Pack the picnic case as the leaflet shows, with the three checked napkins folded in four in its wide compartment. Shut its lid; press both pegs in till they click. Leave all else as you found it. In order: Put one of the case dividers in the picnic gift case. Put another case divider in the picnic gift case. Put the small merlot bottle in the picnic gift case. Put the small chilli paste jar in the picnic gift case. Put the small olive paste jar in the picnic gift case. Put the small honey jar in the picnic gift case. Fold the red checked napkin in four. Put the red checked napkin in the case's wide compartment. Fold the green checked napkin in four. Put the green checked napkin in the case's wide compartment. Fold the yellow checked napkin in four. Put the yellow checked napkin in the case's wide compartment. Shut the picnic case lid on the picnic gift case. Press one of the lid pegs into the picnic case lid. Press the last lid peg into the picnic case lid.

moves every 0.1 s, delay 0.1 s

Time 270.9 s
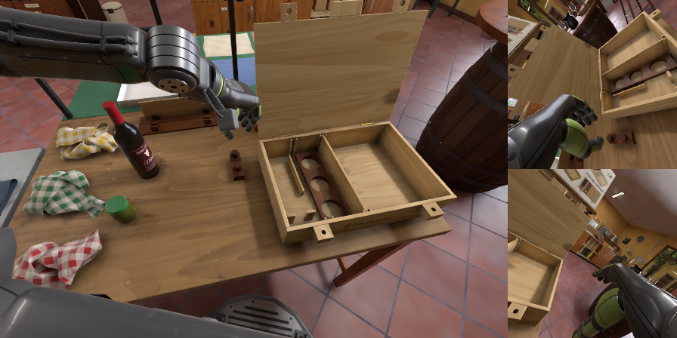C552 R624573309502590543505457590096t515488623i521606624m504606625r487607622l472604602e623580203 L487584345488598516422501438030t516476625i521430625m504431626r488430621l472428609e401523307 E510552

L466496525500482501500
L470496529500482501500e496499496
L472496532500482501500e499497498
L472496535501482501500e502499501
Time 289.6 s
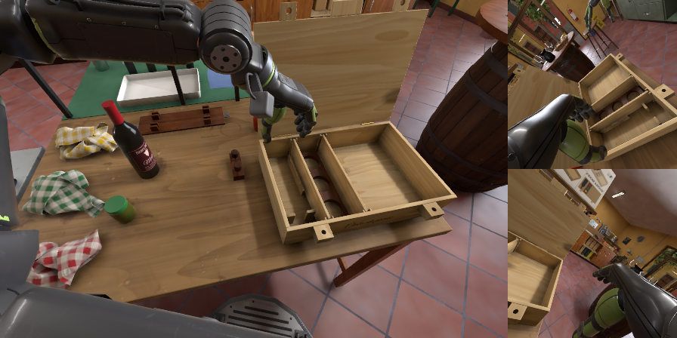C552 R624573309502590543505457590096t515488623i521606624m504606625r487607622l472604602e623580203 L512577336498600509404500470060t515491625i521416625m504416625r487415622l472413610e415521314 E510552

L454477506498489499500
L454479507498490499500
L453481508498490500500
L452482509498490500500
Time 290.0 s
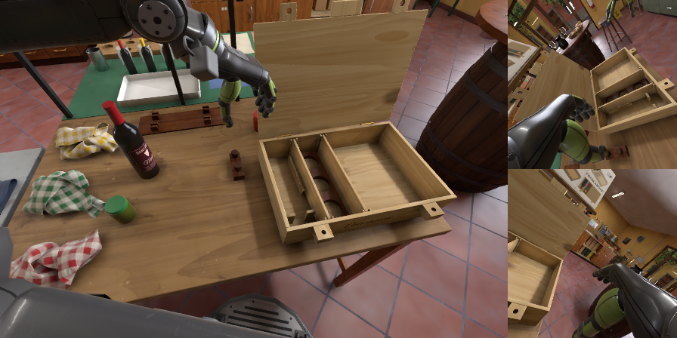C552 R624573309502590543505457590096t515488623i521606624m504606625r487607622l472604602e623580203 L493568338499600505411501455060t515491625i521416625m504416625r487415622l472413610e398521304 E510552

L452485509498490499500e472508475
L451487508498490499500e474509474
L450490508498489499500e476512475
L451493508498490500500e479514478
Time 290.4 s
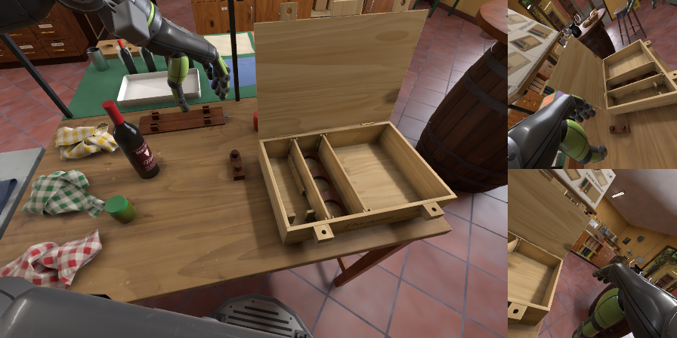C552 R624573309502590543505457590096t515488623i521606624m504606625r487607622l472604602e623580203 L472561342500600502419501442060t515491625i521416625m504416625r487415622l472413610e386525293 E510552

L450495509498491500500e481514478
L449497508499491500500
L450498508500491500500
L451498508500492501500
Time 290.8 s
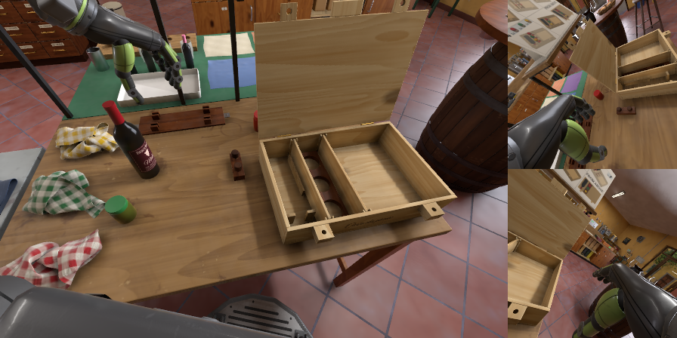C552 R624573309502590543505457590096t515488623i521606624m504606625r487607622l472604602e623580203 L450559346501600499428500430060t515491625i521416625m504416625r487415622l472413610e377532283 E510552

L456499507500493501500
L464499505500494500500
L473499504500496500500
L481499503500497501500
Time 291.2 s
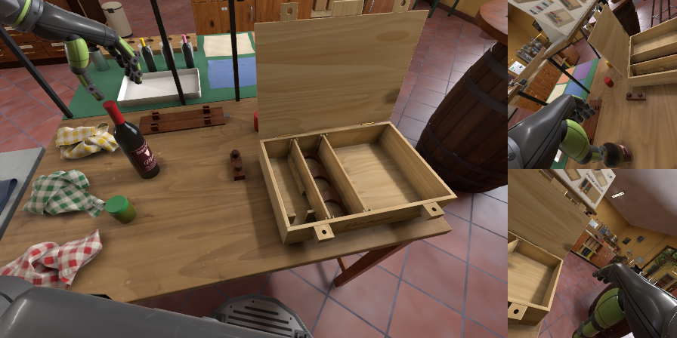C552 R624573309502590543505457590096t515488623i521606624m504606625r487607622l472604602e623580203 L431558349501600500437500423060t515491625i521416625m504416625r487415622l472413610e372539276 E510552

L490499502
hold
hold
hold
hold
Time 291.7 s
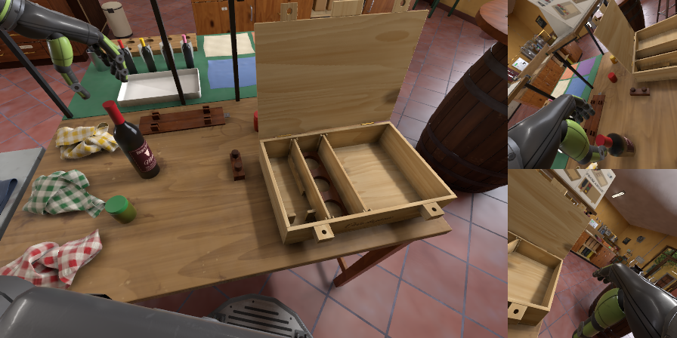C552 R624573309502590543505457590096t515488623i521606624m504606625r487607622l472604602e623580203 L426558349500600500439500421060t515491625i521416625m504416625r487415622l472413610e372540274 E510552

hold
L501500501
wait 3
Lt500501500i500499500m500501500
Lt500505501i498493501m500512496r500506499l500501500
Lt500513500i496486500m501530481r501527489l503518499
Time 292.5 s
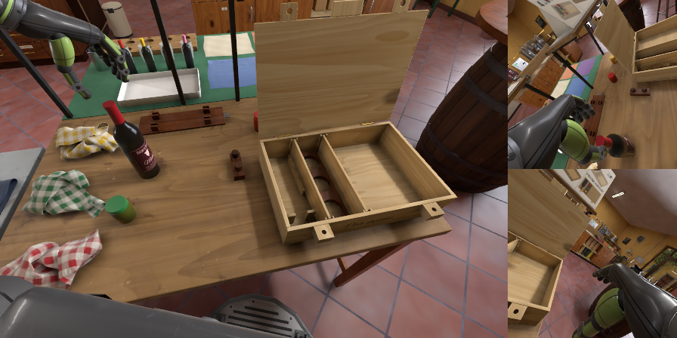C552 R624573309502590543505457590096t515488623i521606624m504606625r487607622l472604602e623580203 L426559350500600500439500421060t515491625i521416625m504416625r487415622l472413610e372540275 E510552

Lt500517499i495482499m502536462r502543465l505539486
Lt500516498i496486498m502526459r502535450l507545462
Lr502516459l504527454
Lr501502479l501507469
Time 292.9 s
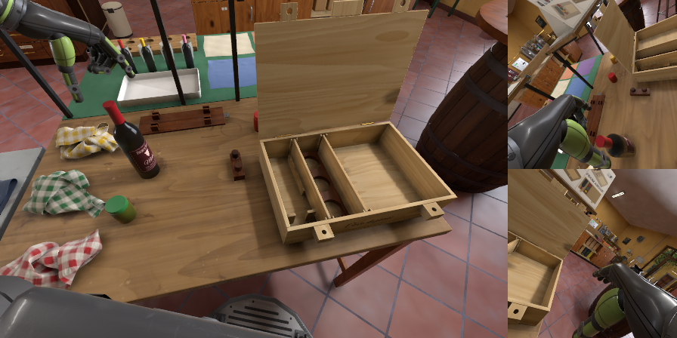C552 R624573309502590543505457590096t515488623i521606624m504606625r487607622l472604602e623580203 L426559350500600500439500421068t515508624i516396624m506454589r489458588l478454594e372540274 E510552

Lm500501494l500499486
hold
Lm500500497r500500499
Ll500500498
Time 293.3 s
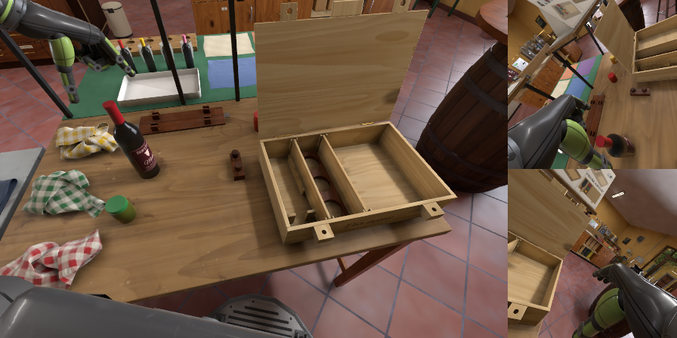C552 R624573309502590543505457590096t515488623i521606624m504606625r487607622l472604602e623580203 L426559350500600500439500421071t515512623i515396624m506457576r490460567l479461561e372540274 E510552

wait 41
Lt500498501i499501501
L498501500t500483502i499512501
L495502501
L493504501t500488500i500513500
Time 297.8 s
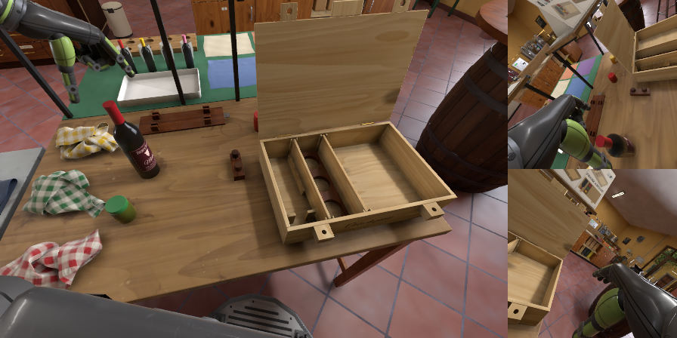C552 R624573309502590543505457590096t515488623i521606624m504606625r487607622l472604602e623580203 L426559350500600500439500421066t515509624i515400625m506457575r490460566l479461560e372540274 E510552

L493506501i500511500
L492508502t500500498i500512500
L492510502t500498498i500511500
L494511501t500490500i500505500
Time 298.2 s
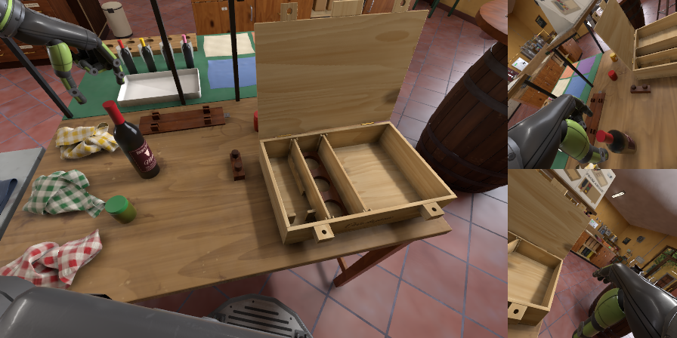C552 R624573309502590543505457590096t515488623i521606624m504606625r487607622l472604602e623580204 L423561350500600500438500421044t515496625i515417625m506457575r490460566l479461560e371542273 E510552

L497511501t500489500i500503500
L498512501t501500500i500502500
L499513501t500494500i501511499m500500498r500500499l500500499
L499513500t500497500i500501500m500500499r500499500l501500500
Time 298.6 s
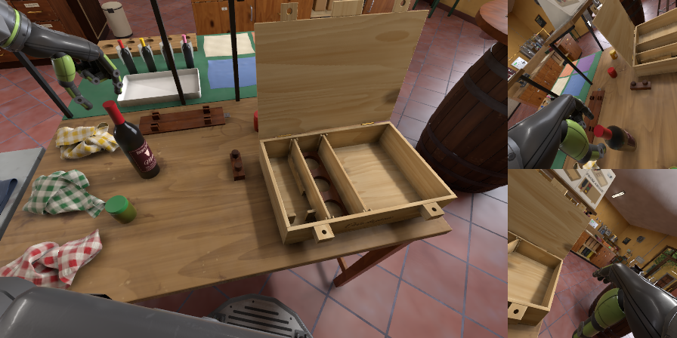C552 R624573309502590543505457590096t515488623i521606624m504606625r487607622l472604602e623580204 L421567351500600499438500421033t515487625i515423625m506457575r490460566l479461560e370544271 E510552

L500512500i500498500r500500501
L500510500t500497500m500500501r500500501l500500501
L500509500t500498500
L500507500
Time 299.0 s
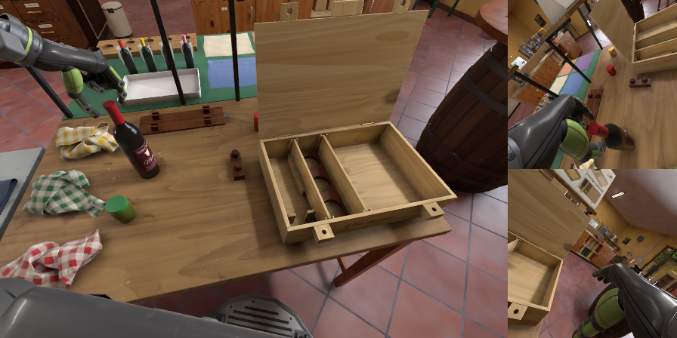C552 R624573309502590543505457590096t515488623i521606624m504606625r487607622l472604602e623580204 L421572351500600500438500421029t515484625i515424625m506457574r490460566l479461560e370545270 E510552

L500505500
hold
hold
hold
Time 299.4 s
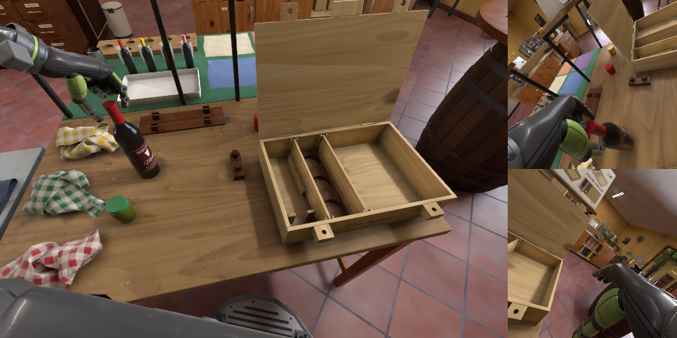C552 R624573309502590543505457590096t515488623i521606624m504606625r487607622l472604602e623580203 L421575351500600500439500421028t515483625i515424625m506457574r490460566l478461560e370546270 E510552

Lt500494500i500505500
hold
Li500505500
Lt500495500i500505500
Lt500495500i500505500
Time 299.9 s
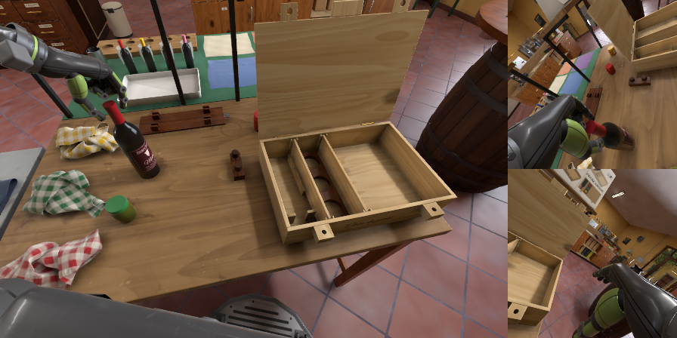C552 R624573309502590543505457590096t515488623i521606624m504606625r487607622l472604602e623580204 L421575351500600500439500421020t515478625i515428625m506457574r490460566l478461560e370546270 E510552

Lt500495500i500505500
Lt500495500i500505500
Lt500495500i500505500
Lt500495500i500501500
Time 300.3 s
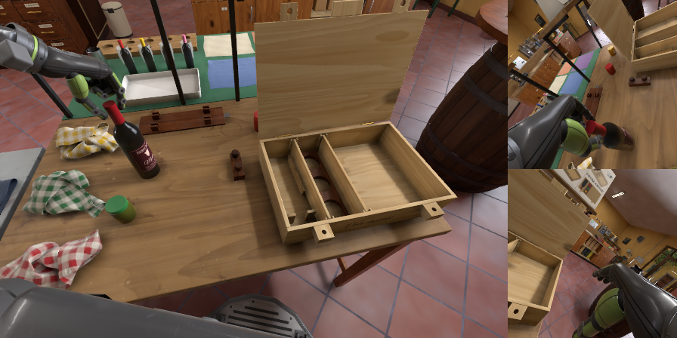C552 R624573309502590543505457590096t515488623i521606624m504606625r487607622l472604602e623580203 L421575351500600500439500421012t515472625i515433626m506457574r490460566l478461560e370546270 E510552

Lt500499499i500503499
Lt501487495i502516495m500500498r500500498l501500498
Lt502475490i505528489m500500497r500500497l501500497
Lt504466485i507534484m500500497r500500497
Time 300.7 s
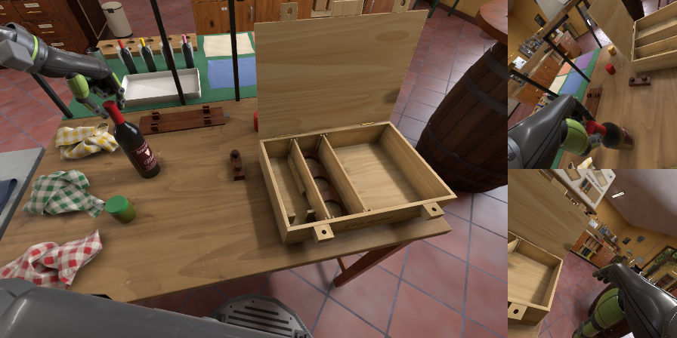C552 R624573309502590543505457590096t515488623i521606624m504606625r487607622l472604602e623580203 L421575351500600500438500421009t516469624i515435625m506457573r490460565l479461559e370546270 E510552

Lm500500497r500500497l501500497
Lm500500497r500500497
Lt507470487i505529487m500500497r500500497l501500498
Lt505478492i504522492m500500497r500500497l500500498
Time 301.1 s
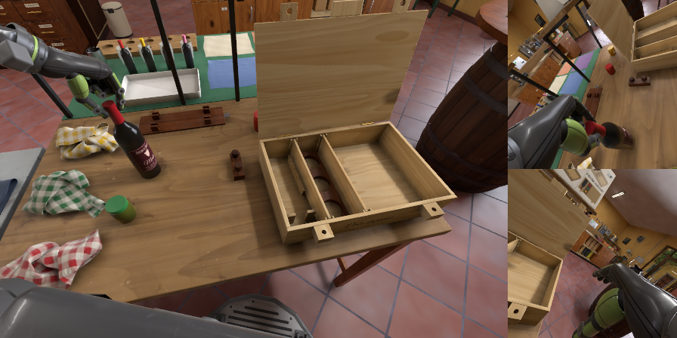C552 R624573309502590543505457590096t515488623i521606624m504606625r487607622l472604602e623580204 L421575351500600500438500421008t514469624i515436625m506457569r490460561l479461556e370546270 E510552

Lt504482494i503518494m500500497l500500498
Lm500500497r500499497l500500498
Lt503481494i503519494m500500497l500499498
hold
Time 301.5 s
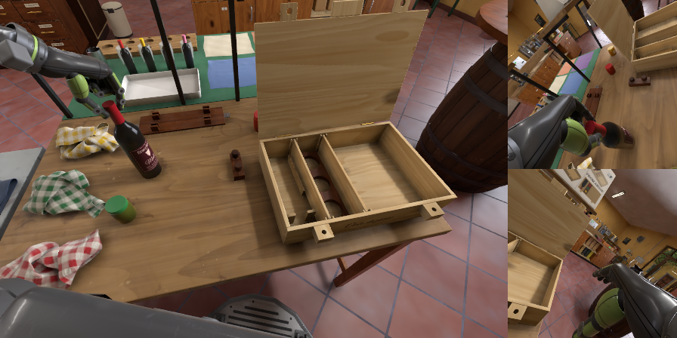C552 R624573309502590543505457590096t515488623i521606624m504606625r487607622l472604602e623580203 L421575351500600500438500421008t516469624i515436625m507457565r491460558l479461553e370546270 E510552

Lt502479493i503521493m500499498r499499499l500499499
L500498500i503522492r499499499l500499499
L500496500t502478492m500499499
L499493500t502477492i504523492r500499499l500499499
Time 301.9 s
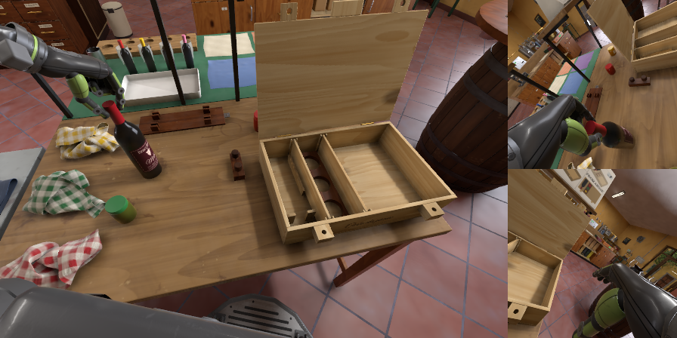C552 R624573309502590543505457590096t515488623i521606624m504606625r487607622l472604602e623580203 L421574351500600499438500421009t516469624i515436625m507456563r490459557l478459552e370546270 E510552

L500491500t502474490i504526490
L501489500t503471488i505529487r500498499
L501490499t504468486i506532485
L501490499t504467485i507533484
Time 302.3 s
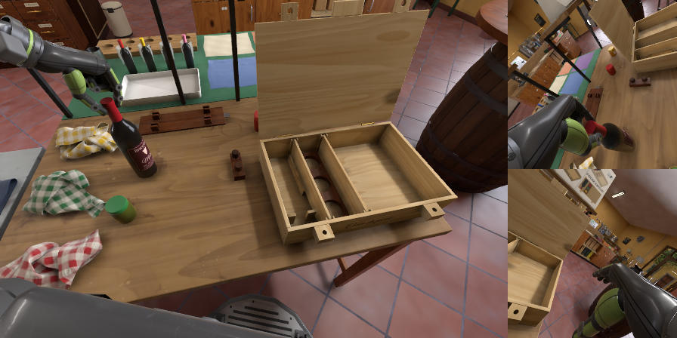C552 R624573309502590543505457590096t515488623i521606624m504606625r487607622l472604602e623580203 L421572351500600499439500421008t516469624i515436625m507455563r490457556l478459551e370545270 E510552

hold
L500495500t503467485
hold
hold
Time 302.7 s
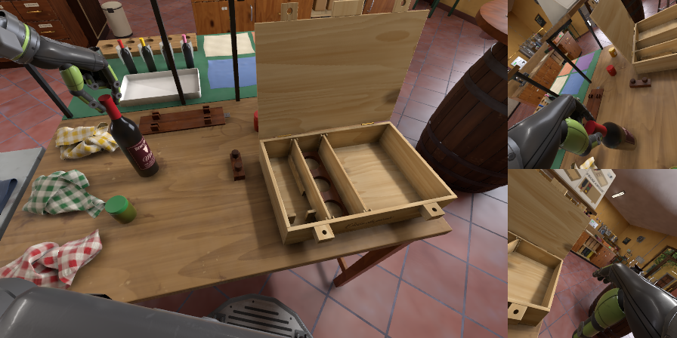C552 R624573309502590543505457590096t515488623i521606624m504606625r487607622l472604602e623580203 L421571351500600500439500421008t517469624i515436625m507455563r490457556l478459551e370545270 E510552

L501497499
hold
hold
hold
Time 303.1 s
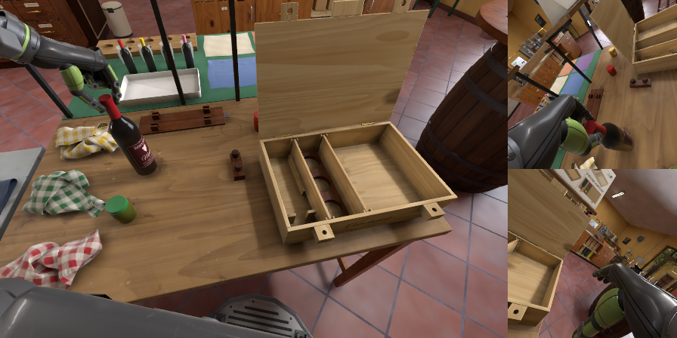C552 R624573309502590543505457590096t515488623i521606624m504606625r487607622l472604602e623580203 L421571351500600500439500421008t517469624i515436625m507455563r490457556l478459551e370545270 E510552

hold
hold
hold
hold
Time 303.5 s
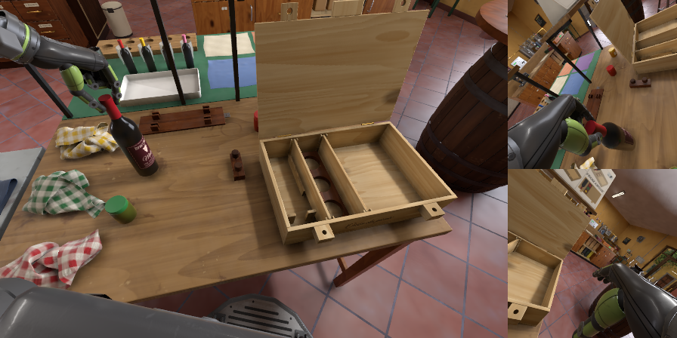C552 R624573309502590543505457590096t515488623i521606624m504606625r487607622l472604602e623580203 L421571351500600500439500421008t517469624i515436625m507455563r490457556l478459551e370545270 E510552

L501491498500501500500
L503485498
L506479499500502500500
L508476499500503500500
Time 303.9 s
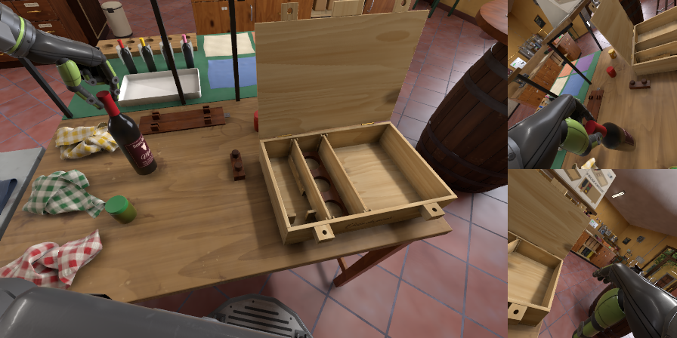C552 R624573309502590543505457590096t515488623i521606624m504606625r487607622l472604602e623580203 L422567350500600499438500422008t517469624i515436625m507455563r490457556l478459551e370544271 E510552

L513475500500505500500e505486509
L518476499500508500500t502468485e506483510
L523478499500509500500
L526482499500509500500
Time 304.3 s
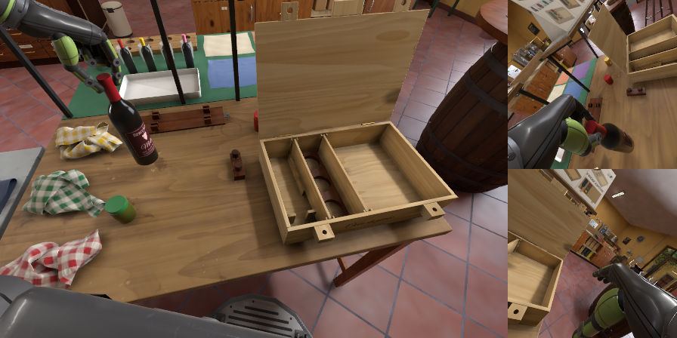C552 R624573309502590543505457590096t515488623i521606624m504606625r487607622l472604602e623580203 L428558350500600499431500428008t516469624i515436625m507455563r490457556l478459551e372539275 E510552

L528486499500508500500
L528487499500508500500
L528488499500507500500
L528490499501507499500
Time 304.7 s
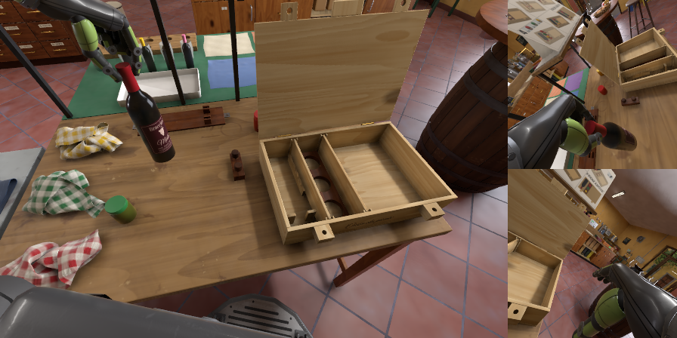C552 R624573309502590543505457590096t515488623i521606624m504606625r487607622l472604602e623580203 L440553350500600499422499437008t516469624i515436625m507455563r490457556l478459551e376533282 E510552

L529491499501507499500
L529491499500508500500
L529493499500508500500e514487514
L529494499500507500500e514487513
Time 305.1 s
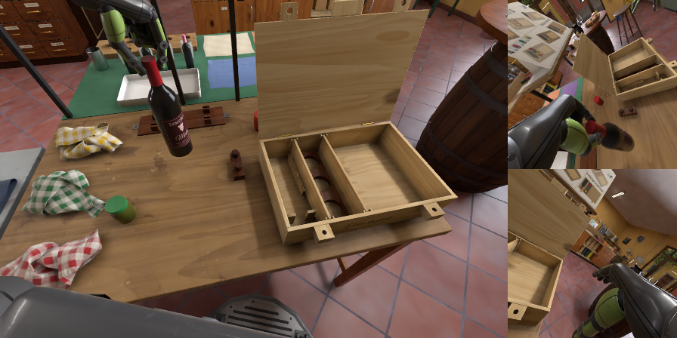C552 R624573309502590543505457590096t515488623i521606624m504606625r487607622l472604602e623580203 L453550351500600499415499447008t516469624i515436625m507455563r490457556l478459551e381528288 E510552

L529494499500506500500e514489513
L529495500500506499500e515491514
L529495500500506499500e516491514
L529495499501505500500e517491514
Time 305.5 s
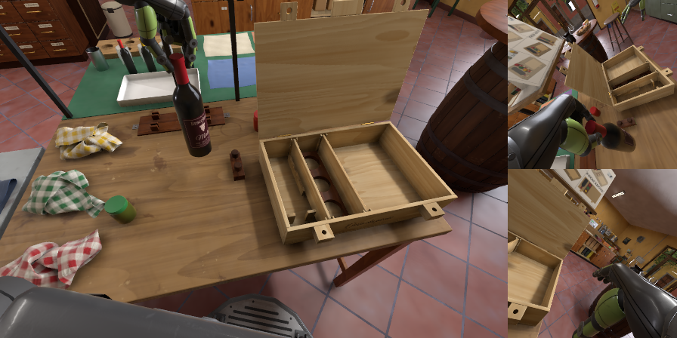C552 R624573309502590543505457590096t515488623i521606624m504606625r487607622l472604602e623580203 L465549351500600499411500455008t516469624i515436625m507455563r490457556l478459551e388524294 E510552

L529496499501505500500e517493514
L529496499500505500500e518492513
L528495499500505499500e519492513
L528495499500506499500t501468486e520493513
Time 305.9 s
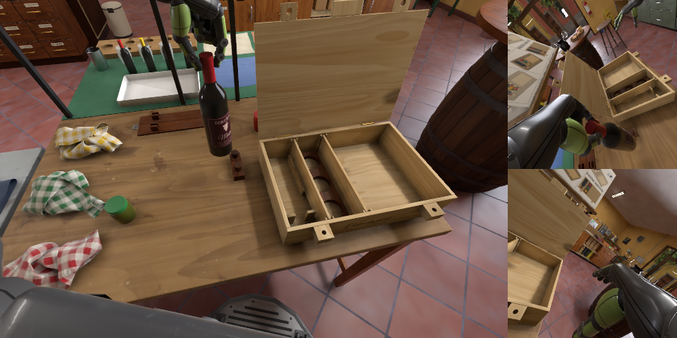C552 R624573309502590542505457590096t515488623i521606624m504606625r487607622l472604602e623580203 L478549351500600499407499462008t516469624i515436625m507455563r490457556l478459551e396520301 E510552

L528496500500506500500e521494513
L529496500500505500500e523494513
L528496500501505500500e522495512
L528497500501505499500e522496511
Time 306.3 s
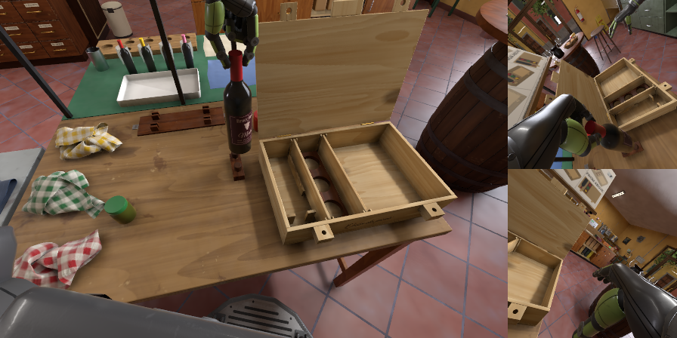C552 R624573309502591542505457590096t515488623i521606624m504606625r487607622l472604602e623580203 L491549352500600499404499470008t514469624i515436625m507455563r490457556l478459551e405517307 E510552

L528497500500504499500e524496511
L528497500500503500500e525496510
L528498501501503500500e525496509
L527500501e524498509
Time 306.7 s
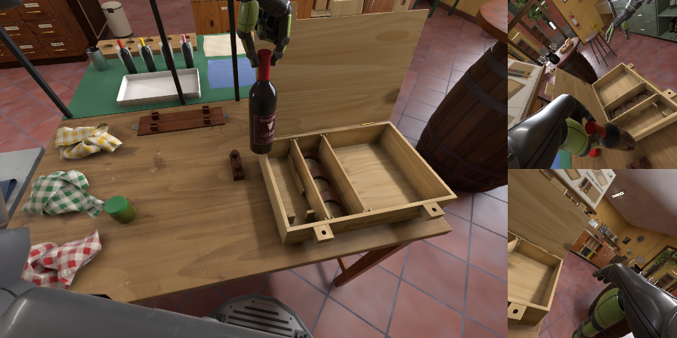C552 R624573309502590542505457590096t515488623i521606624m504606625r487607622l472604602e622580203 L504549352500600499403499476008t514469624i515436625m507455563r490457556l478459551e415516312 E510552

L527503501500501499500e524499508
L525506501500502499500t504468486e522501507
L514514501e512505506
L504521500e502508505
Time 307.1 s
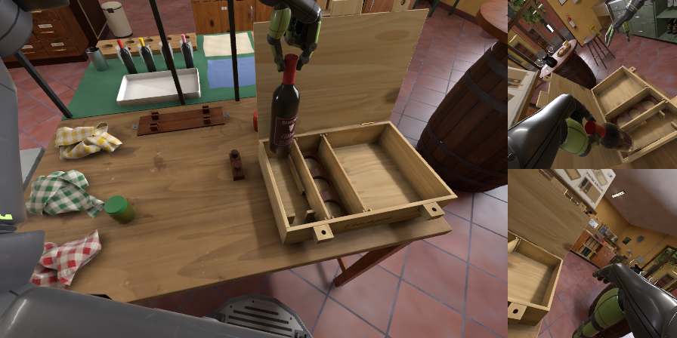C552 R624573309502591542505457590096t515488623i521606624m504606625r487607622l472604602e622580203 L516552353500600499402500479008t514469624i515436625m507455563r490457556l478459551e425516315 E510552

L498522499e497509504
L497518499e498508503
L499513499e499506502
L500509498e500504502
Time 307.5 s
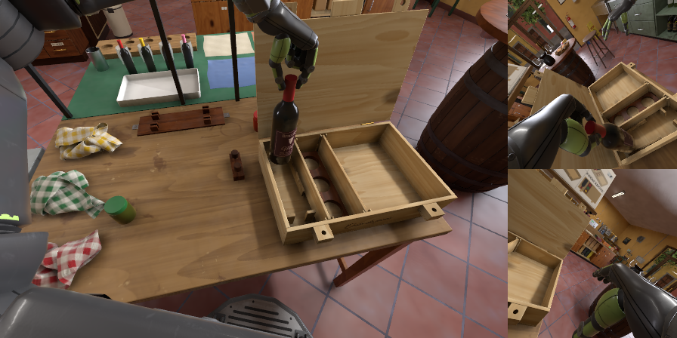C552 R624573309502590542505457590096t515488623i521606624m504606625r487607622l472604602e622580203 L516562353500600499402500479008t514469624i515436625m507455563r490457556l478459551e425519317 E510552

L499502498e500501501
Le501500500
hold
Lt505468486
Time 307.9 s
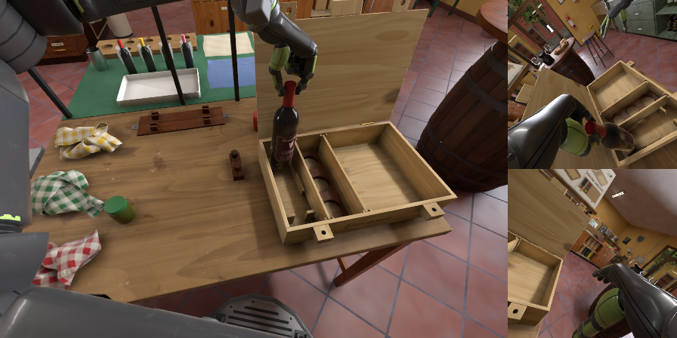C552 R624573309502591542505457590096t515488623i521606624m504606625r487607622l472604602e622580203 L516564353500600499402500479008t514469624i515436625m507455563r490457556l478459551e424521317 E510552

L499496499
hold
hold
hold
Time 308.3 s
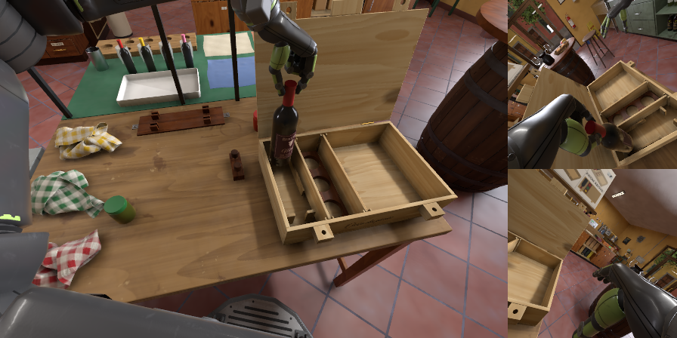C552 R624573309502590543505457590096t515488623i521606624m504606625r487607622l472604602e622580203 L516564353500600500402500479008t515469624i515436625m507455563r490457556l478459551e424521317 E510552

hold
hold
L497497499
hold
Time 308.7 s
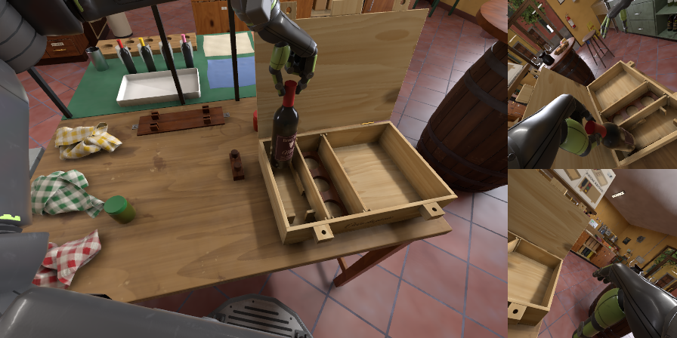C552 R624573309502590543505457590096t515488623i521606624m504606625r487607622l472604602e622580203 L516564353500600499402500479008t515469624i515436625m507455563r490457556l478459551e424521317 E510552

hold
hold
hold
L499498500
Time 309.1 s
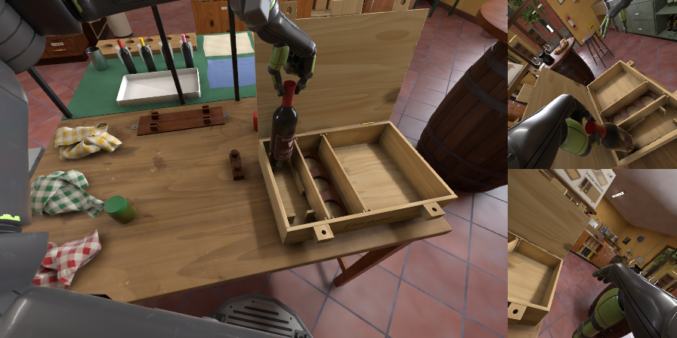C552 R624573309502590543505457590096t515488623i521606624m504606625r487607622l472604602e622580203 L516564353500600499402500479008t515469624i515436625m507455563r490457556l478459551e424521317 E510552

L500500501
L500500501
L500500500
L499500499
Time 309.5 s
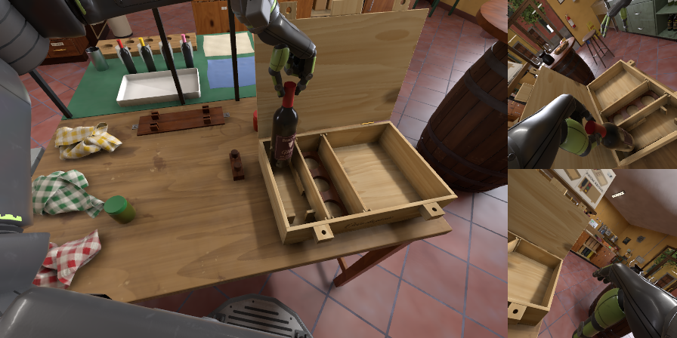C552 R624573309502590543505457590096t515488623i521606624m504606625r487607622l472604602e622580203 L516565354500600499402500479008t515469624i515436625m507455563r490457556l478459551e424521318 E510552

L499501499
L498501499
L499501499
L499500499
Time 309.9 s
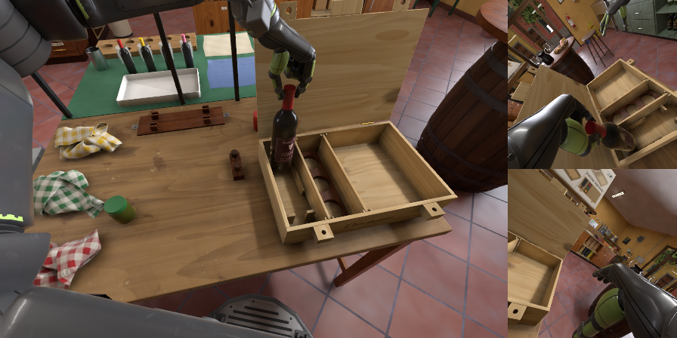C552 R624573309502590543505457590096t515488623i521606624m504606625r487607622l472604602e622580203 L516567354500600499402500479008t515469624i515436625m507455563r490457556l478459551e424522318 E510552

L499500499
L498501499
L498501499
L499500499
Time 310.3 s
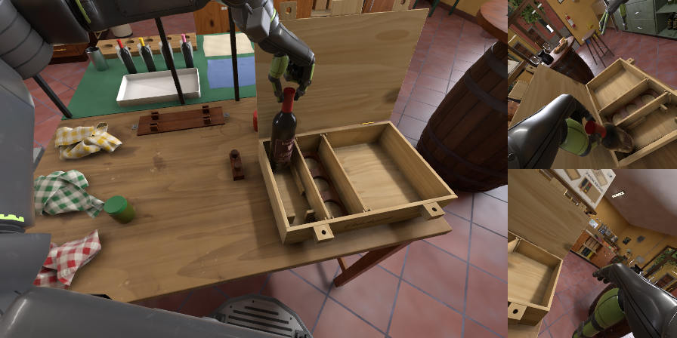C552 R624573309502590543505457590096t515488623i521606624m504606625r487607622l472604602e622580203 L516569354500600499402500479008t515469624i515436625m507455563r490457556l478459551e424523318 E510552

L499500499
L499500499
L498501499
L498501499
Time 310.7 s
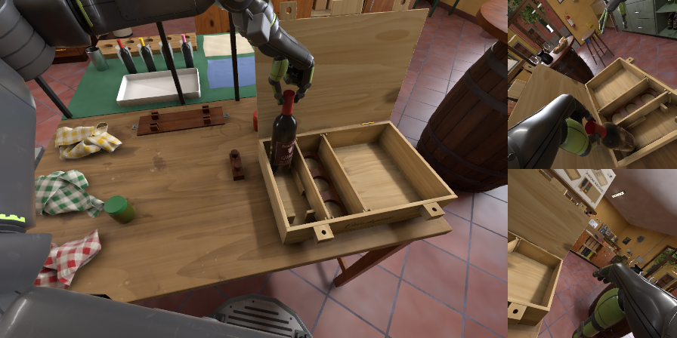C552 R624573309502590543505457590096t515488623i521606624m504606625r487607622l472604602e622580203 L516571354500600499402500479008t515469624i515436625m507455563r490457556l478459551e424524319 E510552

L499501499
L499500499
L499500498
L499500498
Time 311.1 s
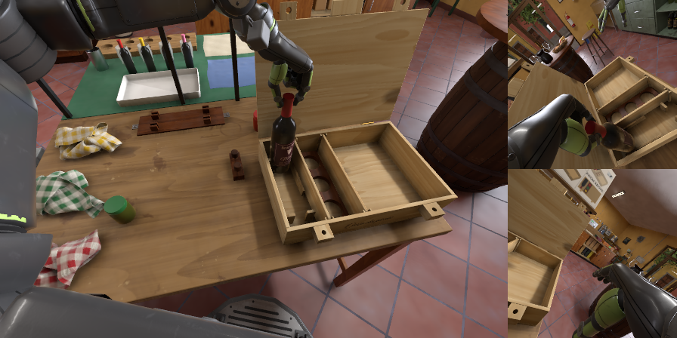C552 R624573309502590543505457590096t515488623i521606624m504606625r487607622l472604602e622580203 L516572354500600499402500479008t515469624i515436625m507455563r490457556l478459551e424525319 E510552

L499501499
L499501499e502498500
L498501499e501498500
L498497500e501502501
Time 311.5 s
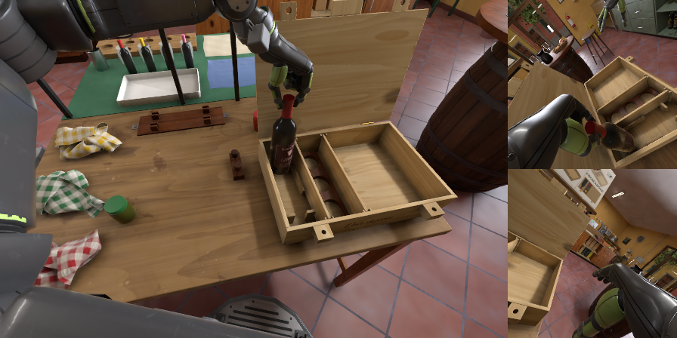C552 R624573309502590543505457590096t515488623i521606624m504606625r487607622l472604602e622580203 L517573354500600500402500479008t515469624i515436625m507455563r490457556l478459551e424525319 E510552

hold
hold
hold
L499497498
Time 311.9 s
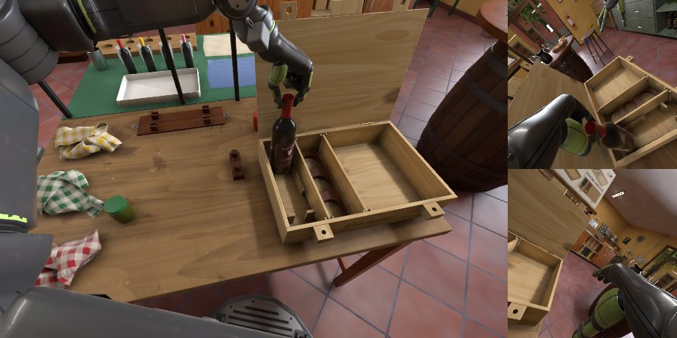C552 R624573309502591542505457590096t515488623i521606624m504606625r487607622l472604602e622580203 L516573354500600499402500479008t515469624i515436625m507455563r490457556l478459551e424525319 E510552

hold
L499497498501500500500
L499497496
L500497493502500501500
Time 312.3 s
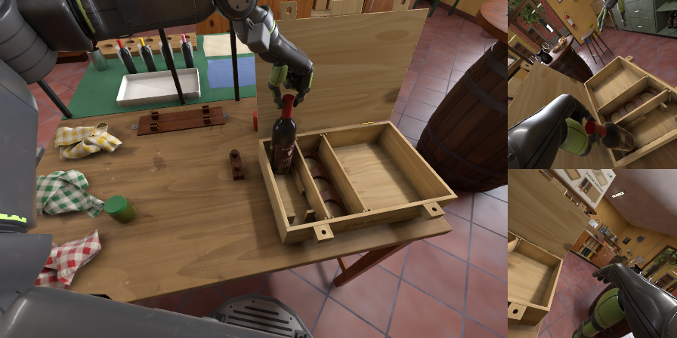C552 R624573309502590543505457590096t515488623i521606624m504606625r487607622l472604602e622580203 L516573354500600500402500479008t515469624i515436625m507455563r490457556l478459551e424525319 E510552

L500497493
L500497493502500500500
L500497493502500500500
L500497493502500500500
